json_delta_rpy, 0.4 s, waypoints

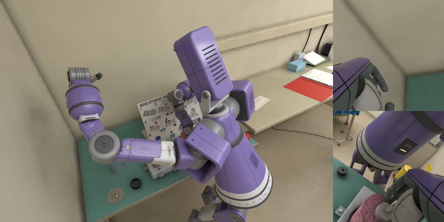R 243 -87 153, -2 -1 -100, -87 49 1, 44, tips 15 17 125, 24 76 125, 6 76 125, -10 40 65. L 599 263 423, 0 0 -100, -100 0 0, 12, tips 17 -28 106, 17 -66 108, 6 -43 74, -10 -41 66. Base. Camera -140 592 910, 48 -63 -61, -82 -57 -7

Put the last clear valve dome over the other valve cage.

{"right": {"position": {"x": 7.2, "y": 4.6, "z": 63.6}, "rotation": {"roll": 0.0, "pitch": -0.1, "yaw": -2.0}, "grip": 0.52, "thumb": {"thumb_x": 0.0, "thumb_y": -4.0, "thumb_z": 0.0}, "index": {"index_x": 0.0, "index_y": 4.5, "index_z": 0.0}, "middle": {"middle_x": 0.0, "middle_y": 4.0, "middle_z": 0.0}, "ring": {"ring_x": 0.0, "ring_y": 0.0, "ring_z": 0.2}}, "left": {"position": {"x": 0.0, "y": -0.1, "z": 0.2}, "thumb": {"thumb_x": -0.3, "thumb_y": 0.5, "thumb_z": 0.4}, "index": {"index_x": 0.5, "index_y": 0.6, "index_z": -0.1}, "middle": {"middle_x": 0.0, "middle_y": -0.1, "middle_z": 0.2}, "ring": {"ring_x": 0.0, "ring_y": 0.1, "ring_z": -0.5}}}
